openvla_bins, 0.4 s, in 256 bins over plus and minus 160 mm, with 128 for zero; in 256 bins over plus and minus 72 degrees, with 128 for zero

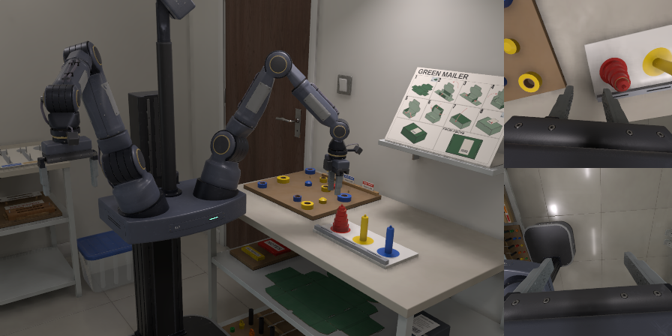R -461 46 1278, -1 95 30, -81 17 -56, 110. L 300 78 1830, -4 96 28, 30 28 -91, 44. Base. Camera 754, 1 -96 -30

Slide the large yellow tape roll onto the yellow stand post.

128 128 128 128 128 128 255 101 116 210 124 120 134 173 128 128 128
